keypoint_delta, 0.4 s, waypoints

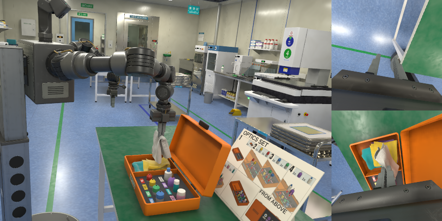R 14 422 1193, 0 100 0, 95 0 32, 3. L -349 474 1909, 0 100 0, 32 0 -95, 35. Base. Camera 607, 2 25 97, 100 -9 0

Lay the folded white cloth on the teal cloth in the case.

R505501493503500501495500498 L500500500 B500500500
